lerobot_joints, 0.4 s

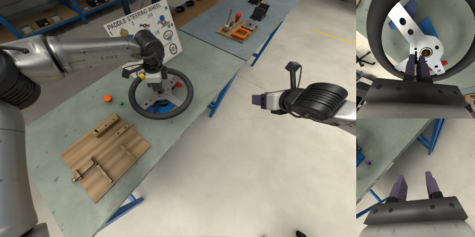R joints 99 74 -96 126 -115 61 47, 507 -330 183, 63 13 -76, 20 -98 0, 44. L joints 110 21 -114 84 -69 76 150, 580 88 167, 0 0 -100, 100 5 0, 9. Torso joints 293. Base. Head 0 63. Camera 223 -1 565, 45 0 -89, 0 -100 0
{"right_j1.pos": 98.6, "right_j2.pos": 74.5, "right_j3.pos": -95.8, "right_j4.pos": 125.9, "right_j5.pos": -115.0, "right_j6.pos": 60.7, "right_j7.pos": 46.9, "right_grip.pos": 47, "left_j1.pos": 110.4, "left_j2.pos": 20.7, "left_j3.pos": -114.2, "left_j4.pos": 84.4, "left_j5.pos": -68.7, "left_j6.pos": 76.4, "left_j7.pos": 149.8, "left_grip.pos": 9, "t1.pos": 293.4, "forward.pos": 0.0, "left.pos": 0.0, "turn_left.pos": 0.0, "pan.pos": -0.1, "tilt.pos": 63.0}

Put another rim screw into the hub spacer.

{"right_j1.pos": 98.6, "right_j2.pos": 74.5, "right_j3.pos": -95.8, "right_j4.pos": 125.9, "right_j5.pos": -115.0, "right_j6.pos": 60.6, "right_j7.pos": 46.9, "right_grip.pos": 47, "left_j1.pos": 109.7, "left_j2.pos": 20.6, "left_j3.pos": -114.5, "left_j4.pos": 84.6, "left_j5.pos": -69.3, "left_j6.pos": 75.5, "left_j7.pos": 150.7, "left_grip.pos": 0, "t1.pos": 293.4, "forward.pos": -0.1, "left.pos": -0.1, "turn_left.pos": 0.0, "pan.pos": -0.1, "tilt.pos": 63.0}
